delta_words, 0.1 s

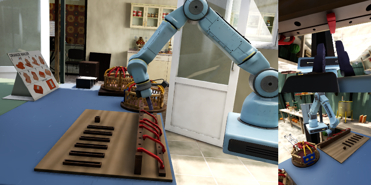R 73 289 1046, 37 93 -1, 2 1 100, 20. Base. Camera 393, 2 21 98, 100 -7 0

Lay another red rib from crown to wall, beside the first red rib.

R left 3 down 15 away 9 tipaway 0 B500500500
